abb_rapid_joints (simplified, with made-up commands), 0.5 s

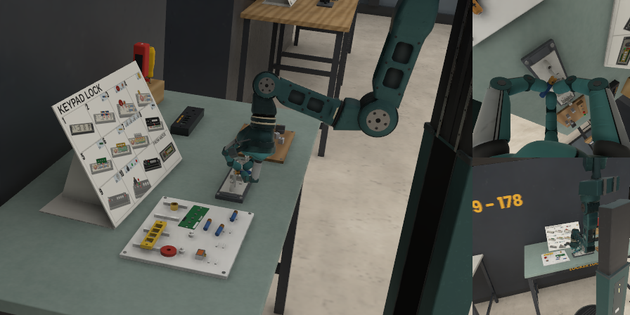R joints 20 1 104 17 -106 63, 396 -130 67, 18 -40 -90, 12 -90 42, 11, tips 0 -16 137, 11 6 134, -11 6 134. Torso joints 817. Base. Camera 741 1282 744, -21 -89 -40, -98 19 9
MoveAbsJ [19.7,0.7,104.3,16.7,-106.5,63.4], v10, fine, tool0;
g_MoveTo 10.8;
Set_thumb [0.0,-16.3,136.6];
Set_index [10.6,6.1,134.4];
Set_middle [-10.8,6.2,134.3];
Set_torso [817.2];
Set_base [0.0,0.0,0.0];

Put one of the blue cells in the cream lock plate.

MoveAbsJ [28.2,1.2,105.4,20.3,-94.1,98.3], v100, fine, tool0;
g_MoveTo 0.0;
Set_thumb [0.0,-9.9,132.4];
Set_index [9.6,3.1,133.7];
Set_middle [-9.3,3.7,133.2];
